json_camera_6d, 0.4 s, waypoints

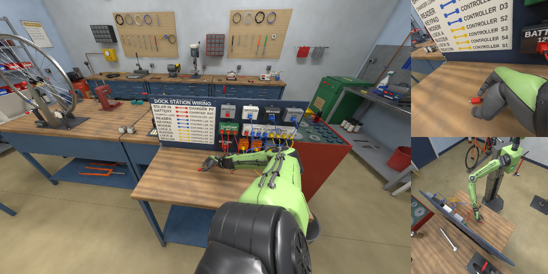R -12 191 862, -71 63 32, -4 -50 87, 17, tips 14 24 124, 15 69 126, 7 44 74, -10 40 66. Base. Head -60 36. Camera 702, 0 -81 -58
{"arm": {"position": [-0.012, 0.191, 0.862], "rotation": [-0.703, -0.602, -0.380, -0.044, -0.496, 0.867], "gripper": 0.017, "thumb": [0.014, 0.024, 0.124], "index": [0.015, 0.069, 0.126], "middle": [0.007, 0.044, 0.074], "ring": [-0.010, 0.040, 0.066]}, "base": [0.000, 0.000, 0.000], "head": [-1.044, 0.620]}

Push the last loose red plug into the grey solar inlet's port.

{"arm": {"position": [-0.024, 0.194, 0.878], "rotation": [-0.676, -0.600, -0.429, -0.011, -0.573, 0.819], "gripper": 0.017, "thumb": [0.014, 0.024, 0.124], "index": [0.015, 0.069, 0.126], "middle": [0.007, 0.044, 0.074], "ring": [-0.010, 0.040, 0.065]}, "base": [0.000, 0.000, 0.000], "head": [-1.043, 0.620]}
